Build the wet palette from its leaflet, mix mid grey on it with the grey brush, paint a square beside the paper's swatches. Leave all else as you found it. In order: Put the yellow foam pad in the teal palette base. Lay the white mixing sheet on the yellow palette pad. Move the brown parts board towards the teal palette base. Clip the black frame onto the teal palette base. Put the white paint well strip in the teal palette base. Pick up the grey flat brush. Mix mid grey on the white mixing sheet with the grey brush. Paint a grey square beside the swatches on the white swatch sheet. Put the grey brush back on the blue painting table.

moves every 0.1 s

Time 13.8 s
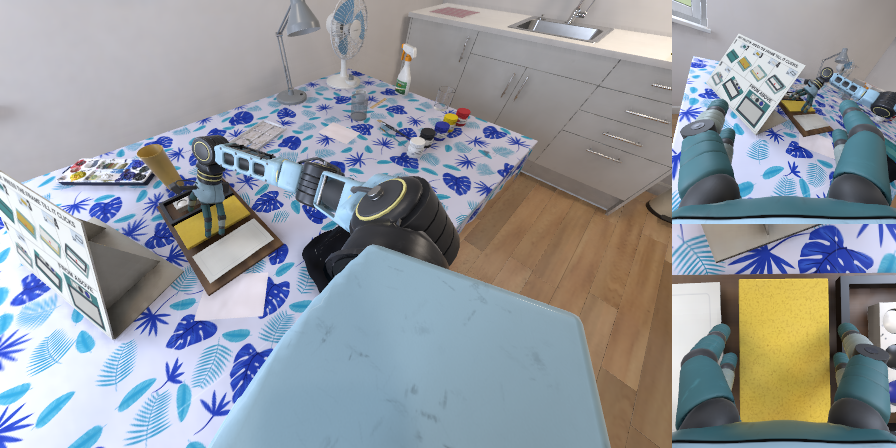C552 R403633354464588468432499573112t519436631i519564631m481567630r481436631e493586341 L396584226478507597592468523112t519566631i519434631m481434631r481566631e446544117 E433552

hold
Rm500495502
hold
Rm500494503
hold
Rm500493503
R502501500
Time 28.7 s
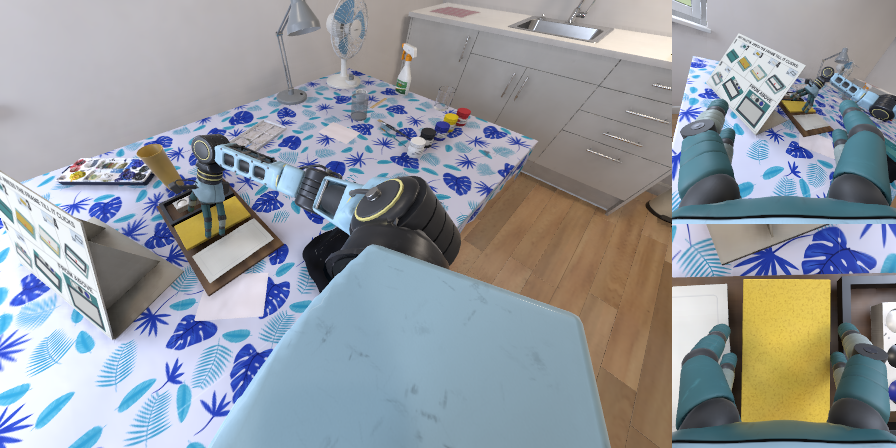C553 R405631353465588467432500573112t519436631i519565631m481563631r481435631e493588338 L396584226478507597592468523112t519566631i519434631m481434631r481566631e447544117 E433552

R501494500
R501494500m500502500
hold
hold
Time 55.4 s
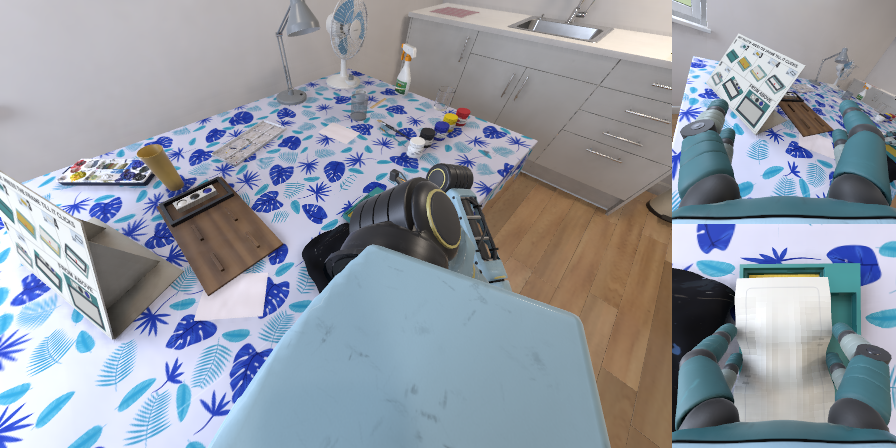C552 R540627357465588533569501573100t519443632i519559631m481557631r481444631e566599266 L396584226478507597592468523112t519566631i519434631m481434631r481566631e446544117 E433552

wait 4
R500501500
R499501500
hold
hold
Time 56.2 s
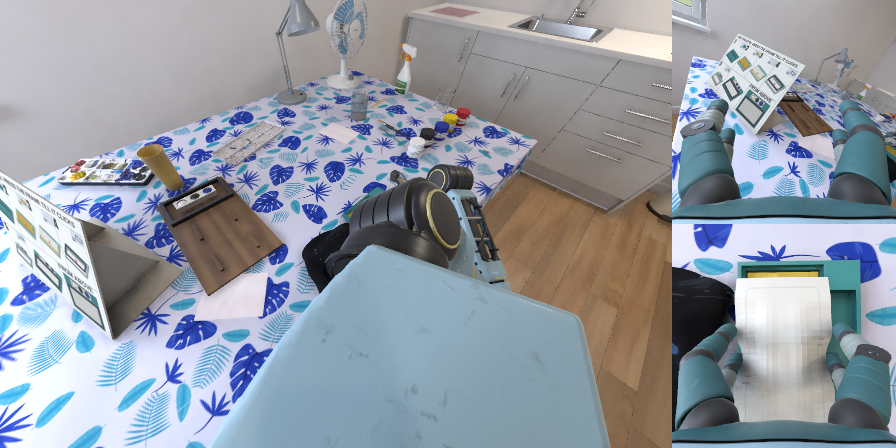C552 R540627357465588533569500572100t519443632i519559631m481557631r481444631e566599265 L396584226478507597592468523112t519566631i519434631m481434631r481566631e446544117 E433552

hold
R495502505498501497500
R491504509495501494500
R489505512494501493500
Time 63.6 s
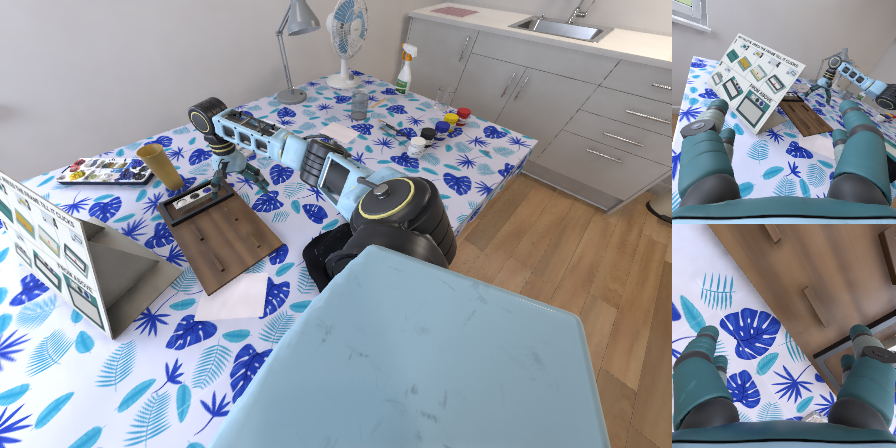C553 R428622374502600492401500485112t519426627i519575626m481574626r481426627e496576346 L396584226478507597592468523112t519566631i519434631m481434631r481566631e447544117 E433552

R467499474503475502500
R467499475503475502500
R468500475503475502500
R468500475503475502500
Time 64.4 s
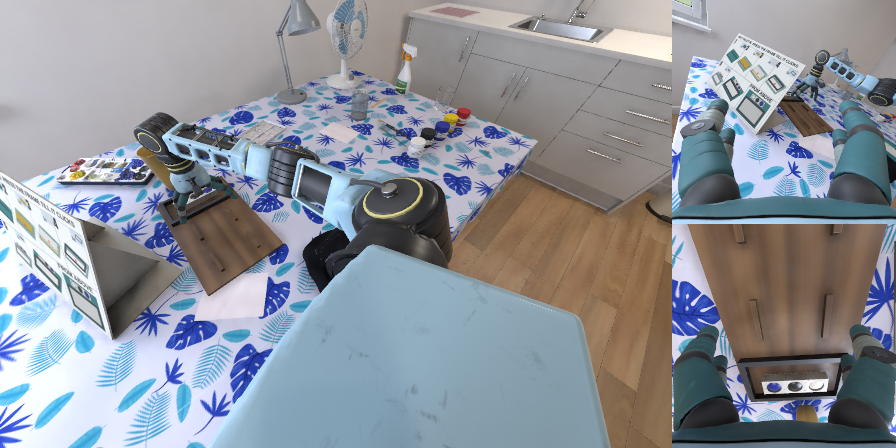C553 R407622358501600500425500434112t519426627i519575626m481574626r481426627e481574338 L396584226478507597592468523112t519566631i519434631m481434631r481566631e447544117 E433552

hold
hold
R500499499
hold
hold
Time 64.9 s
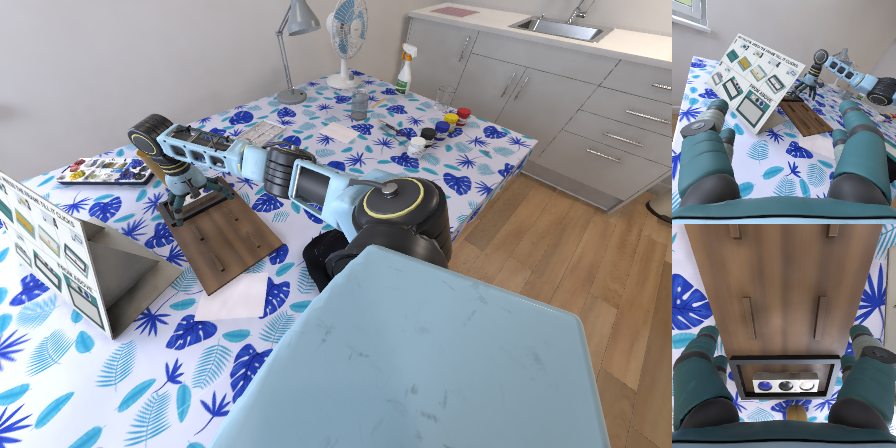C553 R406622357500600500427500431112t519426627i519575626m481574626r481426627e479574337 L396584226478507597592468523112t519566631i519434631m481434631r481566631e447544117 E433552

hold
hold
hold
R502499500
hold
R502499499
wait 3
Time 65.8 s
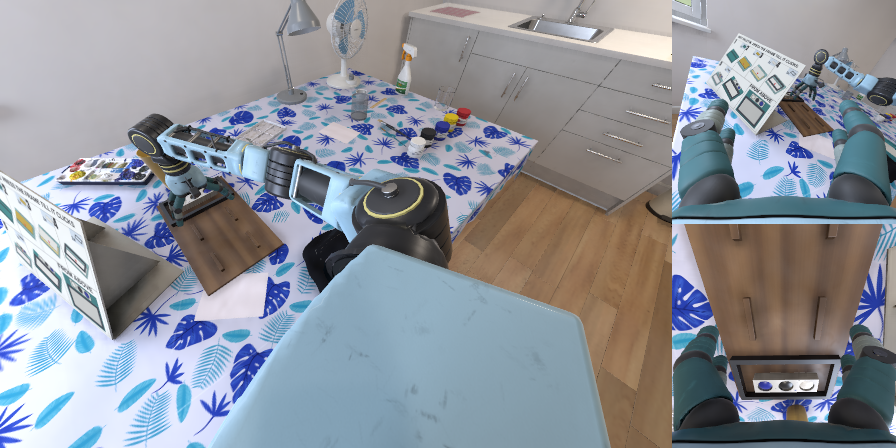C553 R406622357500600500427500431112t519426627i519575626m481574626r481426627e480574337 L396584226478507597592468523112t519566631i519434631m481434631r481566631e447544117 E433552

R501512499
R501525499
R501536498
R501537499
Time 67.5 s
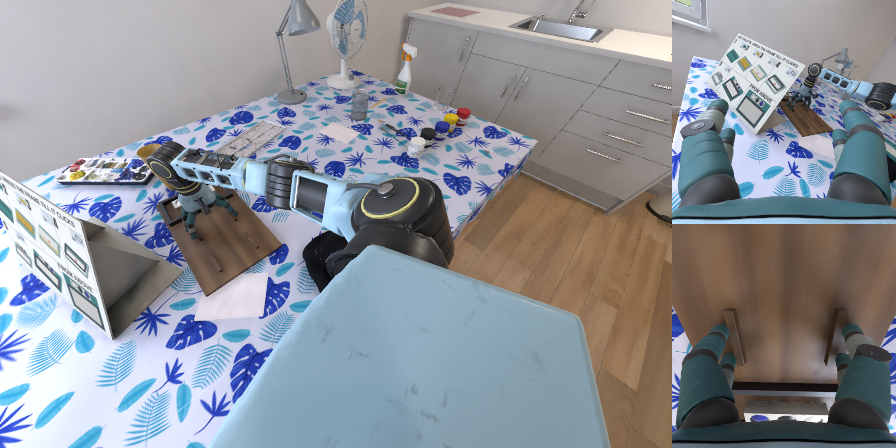C553 R406637357500600500427500431112t519435631i519568630m481569629r481435631e479579334 L396584226478507597592468523112t519566631i519434631m481434631r481566631e447544117 E433552

Rt500532504i500448504m500457505r500548503
hold
Ri500448503
hold
Rm500458505
hold
Ri500449504
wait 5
R501497500
R501491500
R501485500
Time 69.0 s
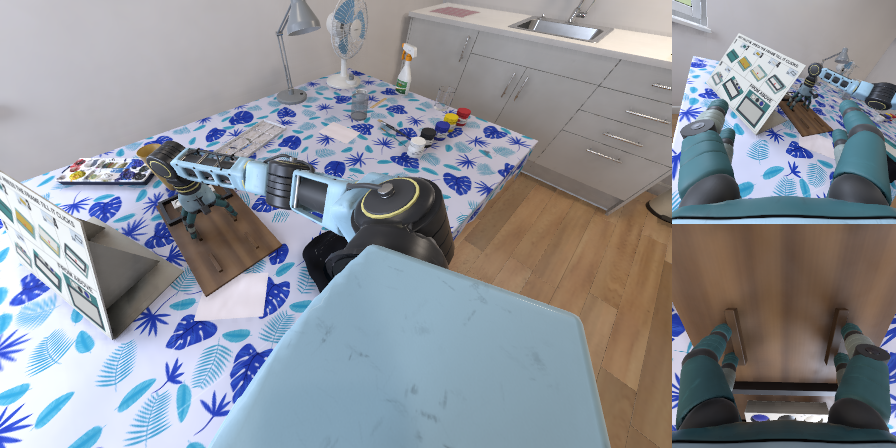C553 R406637357500600500427500431112t519438631i519567630m481567630r481437632e479579334 L396584226478507597592468523112t519566631i519434631m481434631r481566631e447544117 E433552

R501479500t500529504i500447503m500457504r500545502e502490505
R502482499
R502489499500500500500t500522498i500462494m500467500r500536494
R501497500t500478496i500533496m500526496r500468496
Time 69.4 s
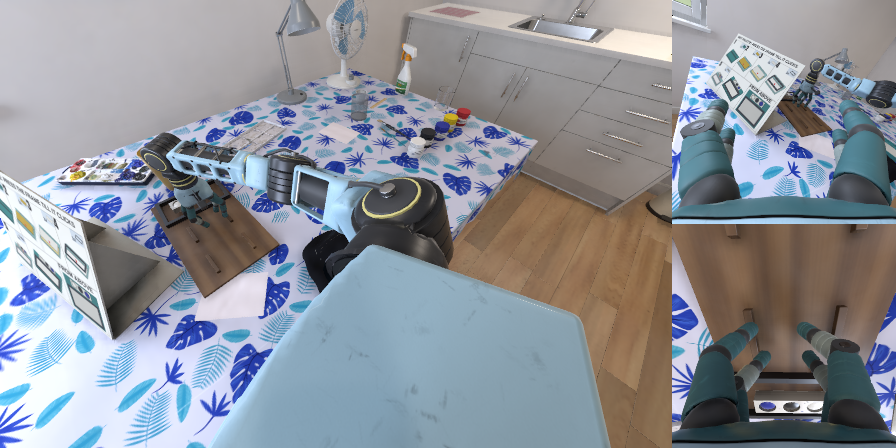C553 R406631357500600500427500431035t519467635i519518634m481527635r481480634e480577336 L396584226478507597592468523112t519566631i519434631m481434631r481566631e447544117 E433552

Rr500461497
Ri500539498
hold
Rt500495499i500509498m500508498r500491498
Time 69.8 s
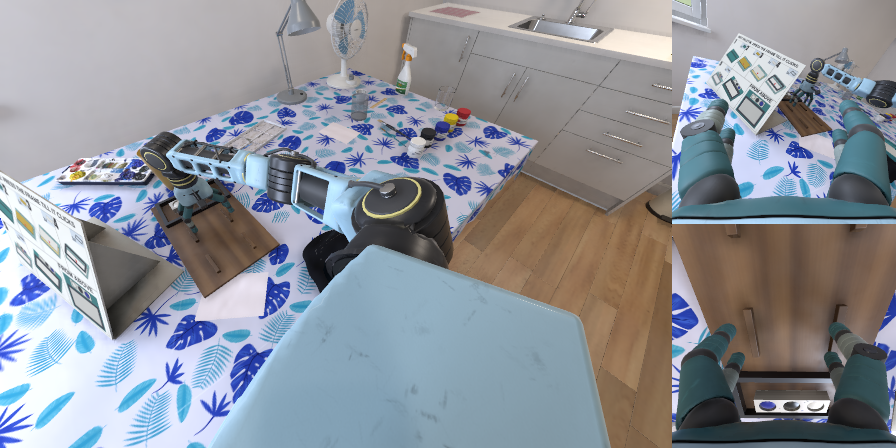C553 R406631357500600500427500431099t519441632i519557632m481557632r481443632e480577336 L396584226478507597592468523112t519566631i519434631m481434631r481566631e447544117 E433552

Rt500485495i500517495m500516495r500483495
Ri500515495
hold
hold
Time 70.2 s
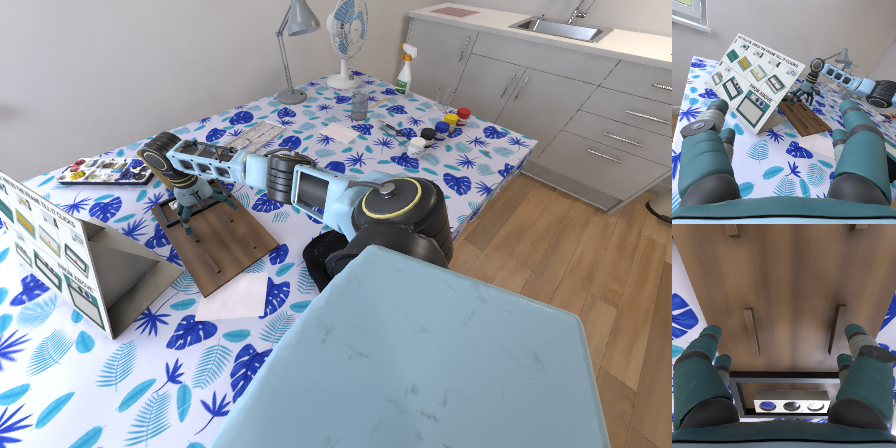C553 R406631357500600500427500432112t519427627i519572628m481571628r481428628e480577336 L396584226478507597592468523112t519566631i519434631m481434631r481566631e447544117 E433552

hold
hold
R496502499
R488505497500499500500
R487506496500498500500
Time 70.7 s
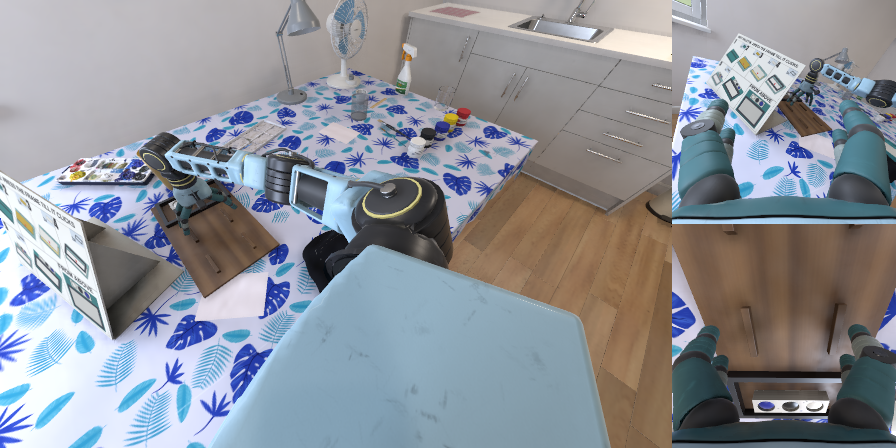C553 R404632357500600500427500431112t519427627i519573627m481573627r481427627e478576335 L396584226478507597592468523112t519566631i519434631m481434631r481566631e447544117 E433552

R491504497
hold
hold
hold
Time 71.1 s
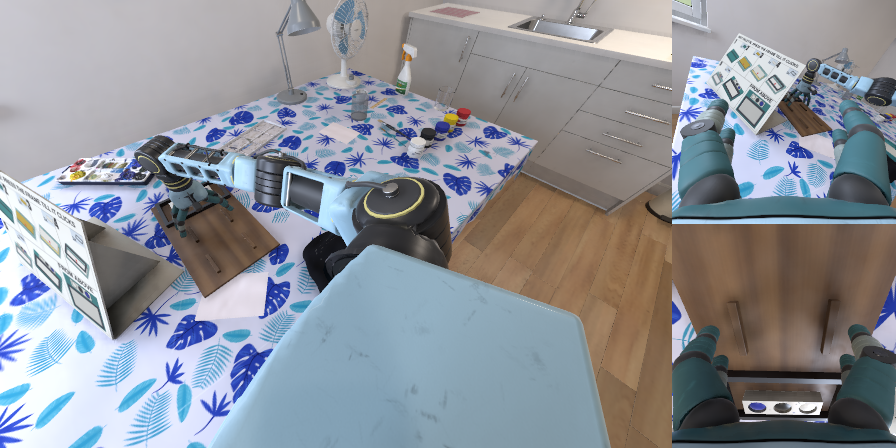C553 R402633356500600500428500430112t519427627i519573627m481573627r481427627e475575332 L396584226478507597592468523112t519566631i519434631m481434631r481566631e447544117 E433552

hold
hold
R501506499
R501512499
R501515499
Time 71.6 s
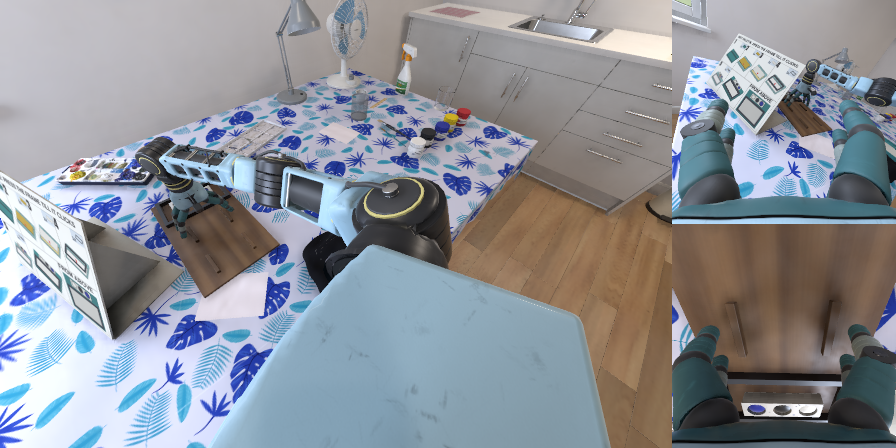C553 R402635356500600500428500430112t519427627i519573627m481573627r481427627e475575332 L396584226478507597592468523112t519566631i519434631m481434631r481566631e447544117 E433552

R501513499
hold
hold
hold
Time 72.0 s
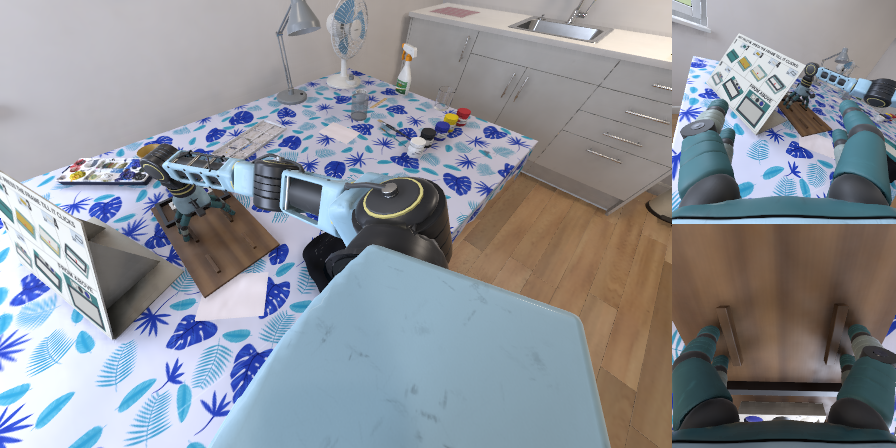C553 R402638356500600500428500430112t519427627i519573627m481573627r481427627e474576331 L396584226478507597592468523112t519566631i519434631m481434631r481566631e447544117 E433552

hold
Rt500505503i500495503m500495503r500507503
Rt500512504i500489504m500489504r500513504
Ri500488504m500489504
Rt500501501i500496502m500496502r500503502
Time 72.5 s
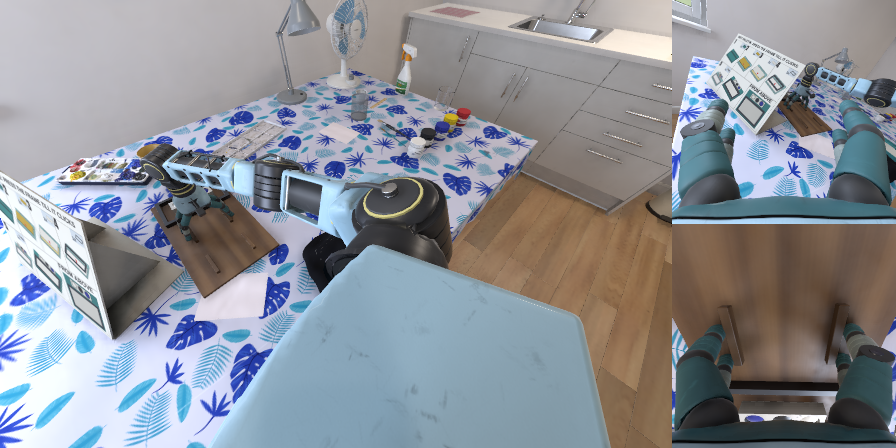C553 R402638356500600500428500430112t519432629i519568629m481568629r481433629e474576331 L396584226478507597592468523112t519566631i519434631m481434631r481566631e447544117 E433552

Rt500505502i500489504m500488504r500510504
Rt500512504i500479506m500478506r500520506
R502501500t500514504i500478506m500477506r500523506
Ri500479505
hold
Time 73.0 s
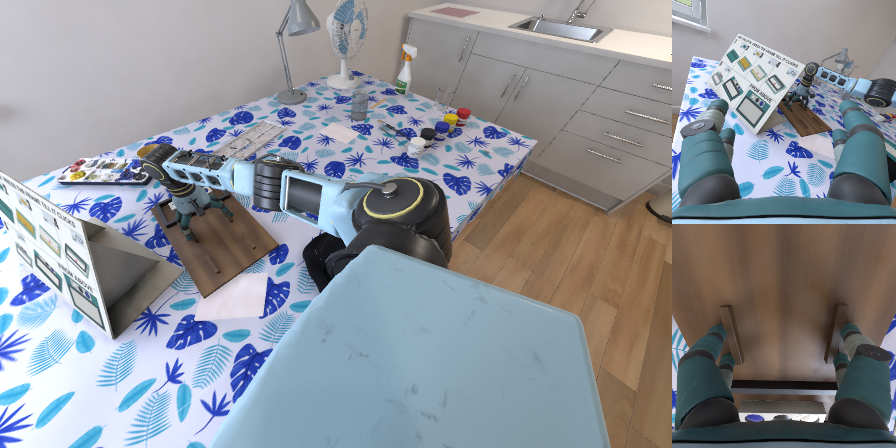C552 R402638356500600500428500430112t519434630i519566630m481566630r481434630e474576331 L396584226478507597592468523112t519566631i519434631m481434631r481566631e447544117 E433552

hold
Rt500513504
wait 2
R502499500
R502496500
R502493500
R501489500
R501484499
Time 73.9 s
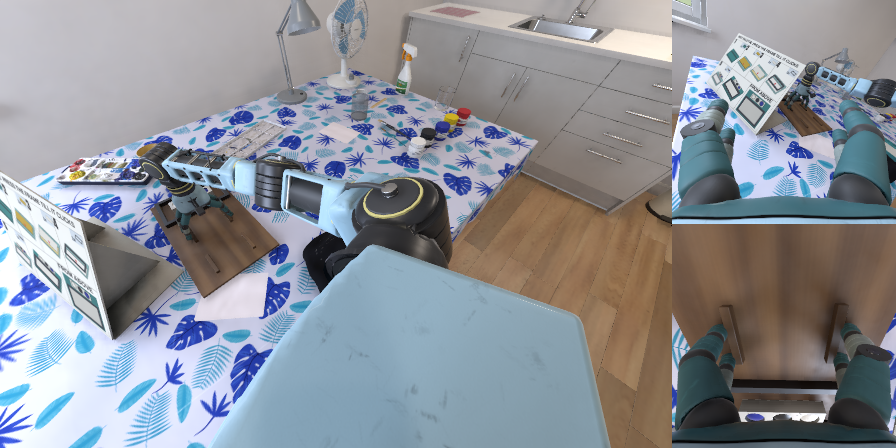C553 R402637355500600500428500430112t519434630i519566630m481566630r481434631e475576331 L396584226478507597592468523112t519566631i519434631m481434631r481566631e447544116 E433552

R502481499
R502483499
hold
hold
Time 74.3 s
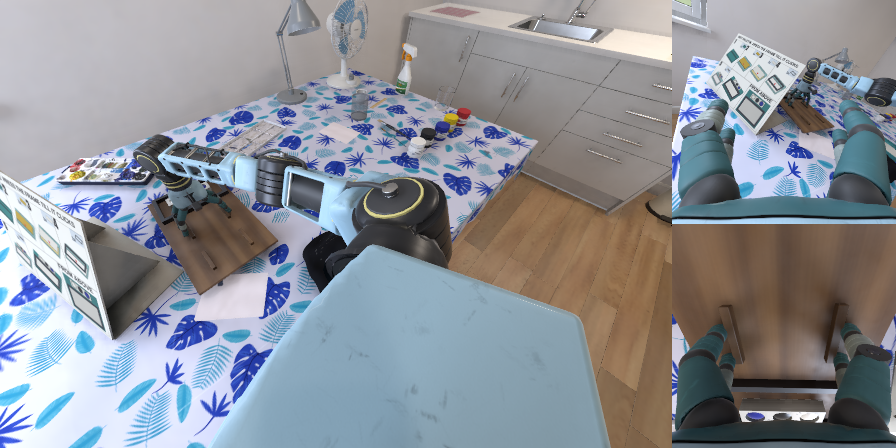C553 R402632356500600500428500430112t519434630i519566630m481566630r481434631e476575333 L396584226478507597592468523112t519566631i519434631m481434631r481566631e447543117 E433552

hold
hold
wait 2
R508491505
R515486512
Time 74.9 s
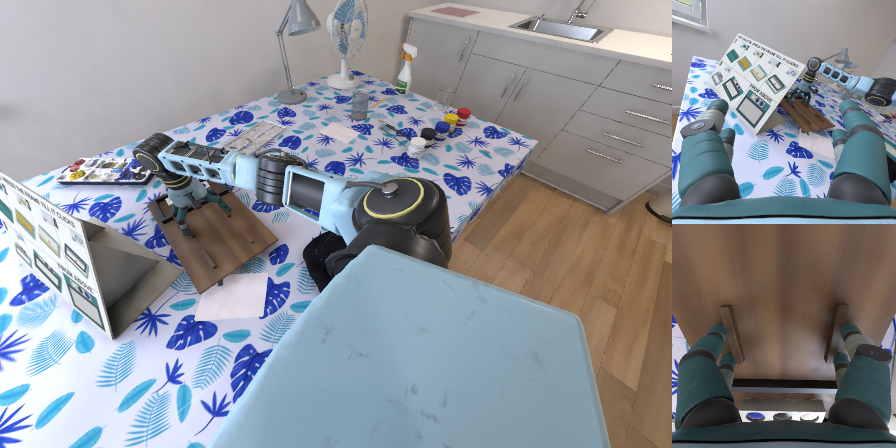C553 R403631356500600500428500430112t519434630i519566630m481566630r481434631e476575333 L396584226478507597592468523112t519566631i519434631m481434631r481566631e447544117 E433552

R527486522
R534490528
R536494529500504501500
R534496526500508500500
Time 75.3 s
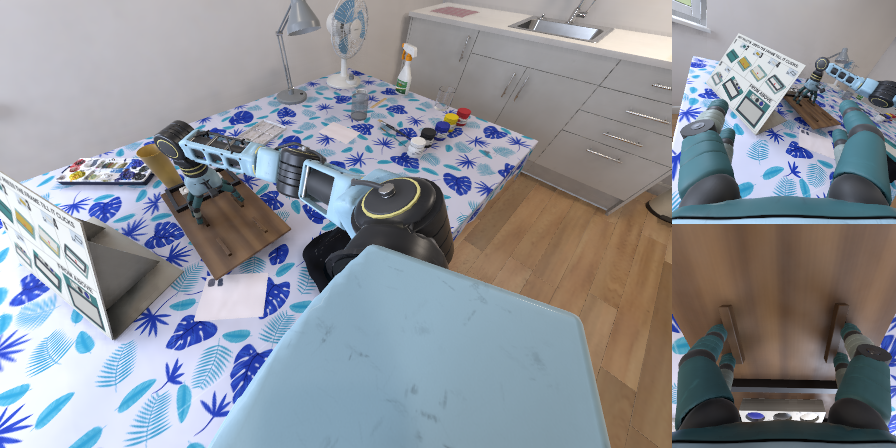C553 R413629365500600500427500432112t519434630i519566630m481566630r481434631e484576339 L396584226478507597592468523112t519566631i519434631m481434631r481566631e447543116 E433552

R528497520500513500500
R523497516500517500500
R520498513500520500500
R519497512500522500500
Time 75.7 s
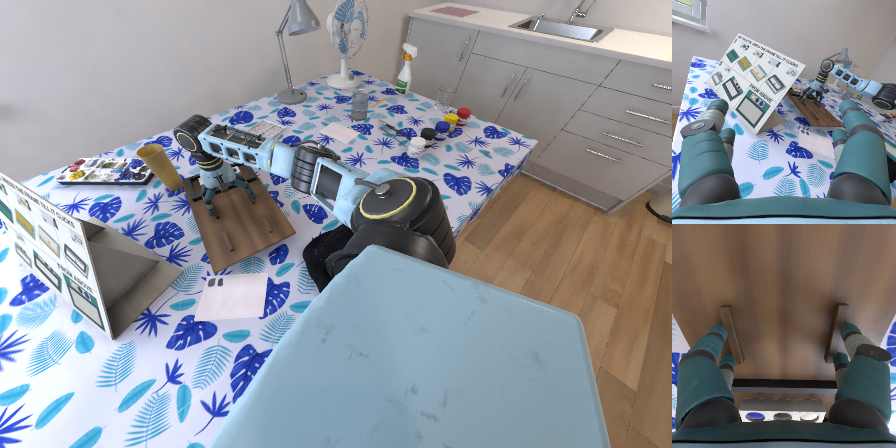C553 R419628370499600500417500444112t519434630i519566630m481566630r481434631e491577343 L396584226478507597592468523112t519566631i519434631m481434631r481566631e447544116 E433552

R519498512500522500500
R519497512500522500500
R519498511500521500500
R519497511500521500500
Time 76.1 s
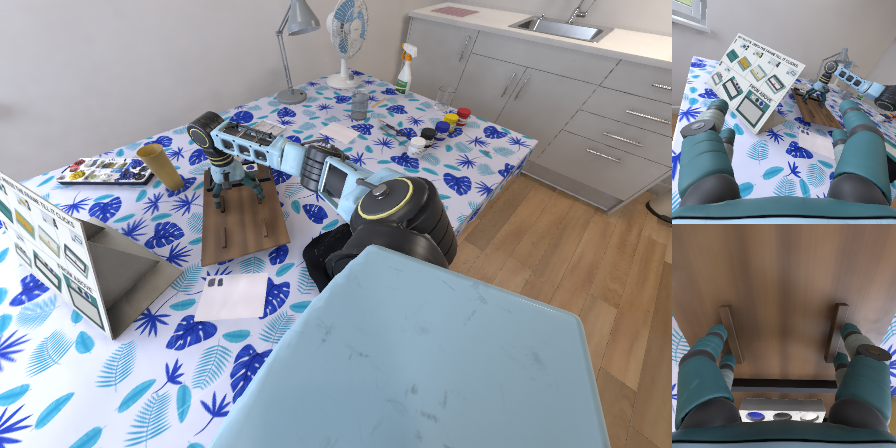C553 R425628375499600500405499469112t519434630i519566630m481566630r481434631e496578345 L396584226478507597592468523112t519566631i519434631m481434631r481566631e447544116 E433552

R519498511500521500500
R519498511500522500500
R518498511500522500500
R519497511500521500500e513498505
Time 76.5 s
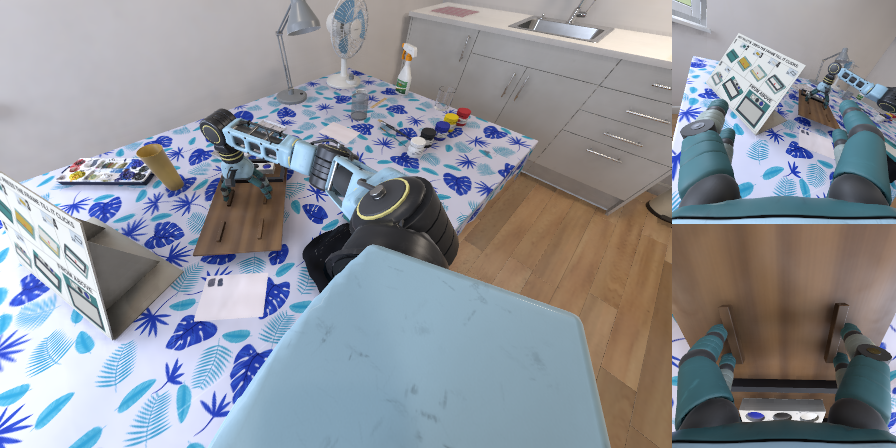C553 R431629379499600500400499493112t519434630i519566630m481566630r481434631e501579347 L396584226478507597592468523112t519566631i519434631m481434631r481566631e447544116 E433552

R519497511500521500500e513497505
R519497511500521500500e514497505
R519497510501521500500
R520497509500522500500
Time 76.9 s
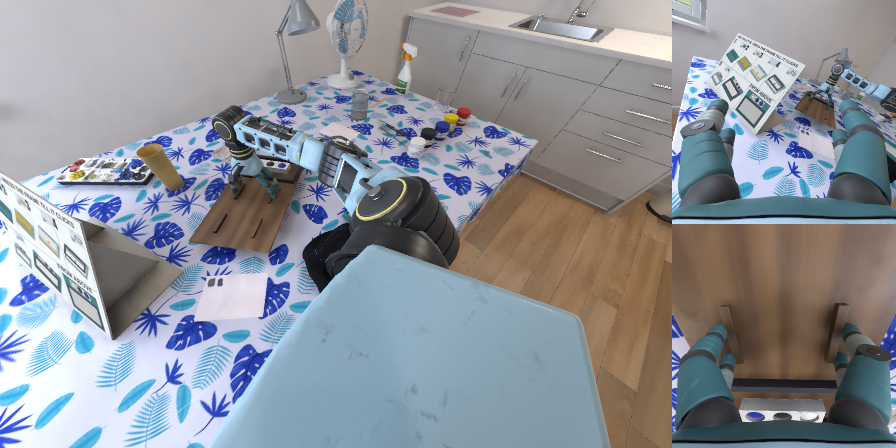C553 R437629382499600500401499517112t519434630i519566630m481566630r481434631e505578348 L396584226478507597592468523112t519566631i519434631m481434631r481566631e447544116 E433552

R521498507500522500500
R521497505500522500500
R522498503500521499500
R521497501500521500500
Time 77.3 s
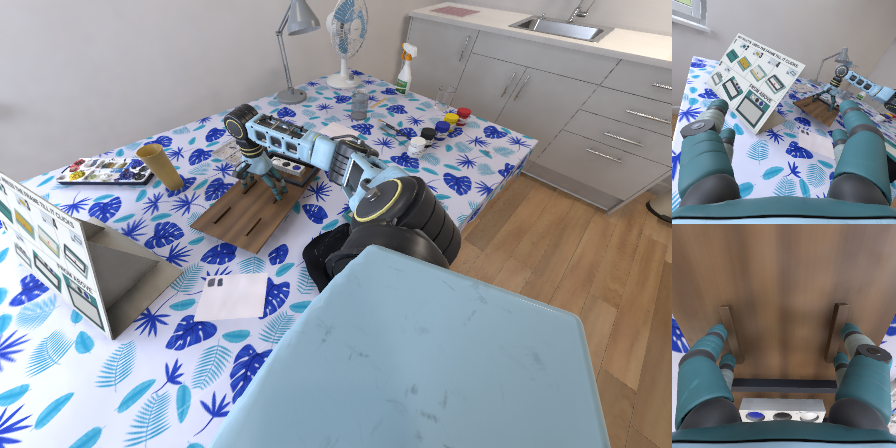C553 R443629384500600500409500541112t519434630i519566630m481566630r481434631e511578350 L396584226478507597592468523112t519566631i519434631m481434631r481566631e447544116 E433552

R522497500500521500500
R522497498500521500500
R522497497500522500500
R523498496500521500500
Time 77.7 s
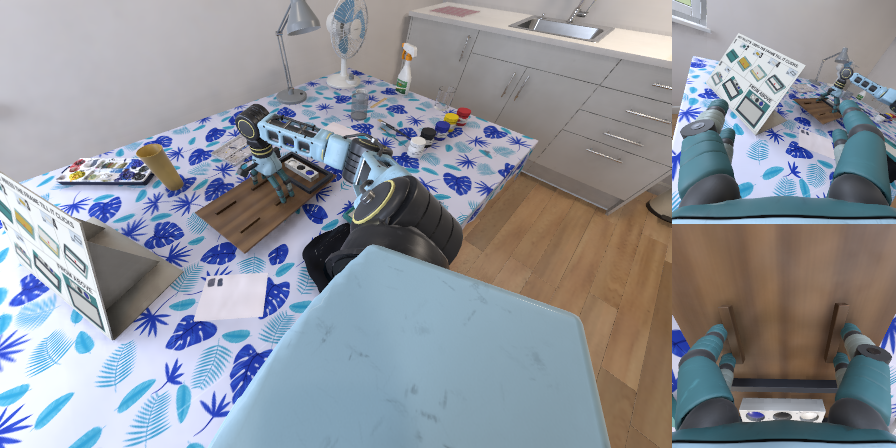C553 R450629384499600500422499562112t519434630i519566630m481566630r481434631e519578351 L396584226478507597592468523112t519566631i519434631m481434631r481566631e447544116 E433552

R531498494500516500500
R538500491
R539507490500504499500t500514504i500480505m500479505r500521505
R534514491
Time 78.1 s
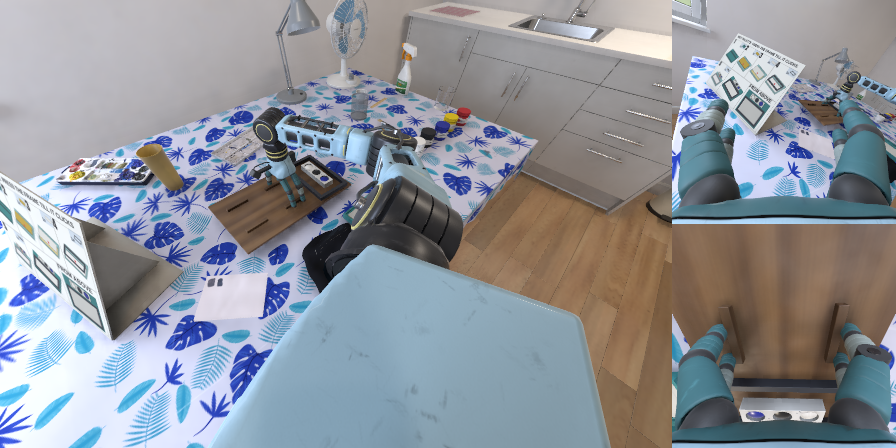C553 R461630382499600501429499571112t519434630i519566630m481566630r481435631e531574352 L396583226478507597592468523112t519566631i519434631m481434631r481566631e447544116 E433552

R523517494
R513516496
R506513498
R502510498
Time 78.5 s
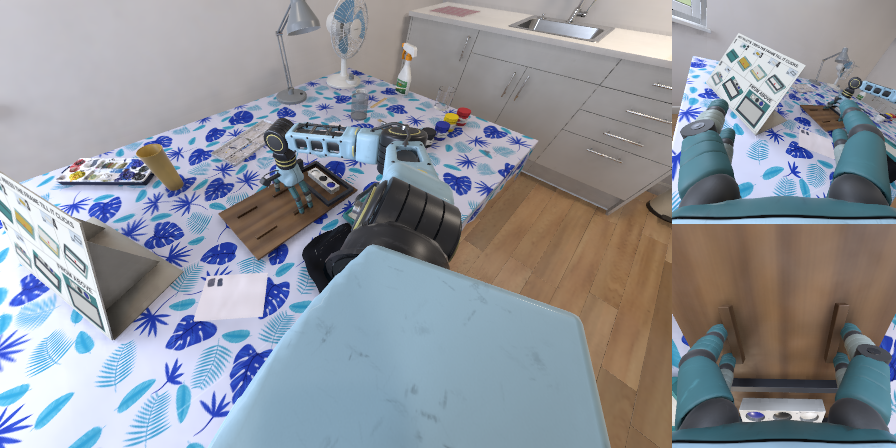C553 R465636381500600500429500571112t519434630i519566630m481566630r481435631e536571351 L396584226478507597592468523112t519566631i519434631m481434631r481566631e447544116 E433552

R501506499
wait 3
R501498499
hold
hold
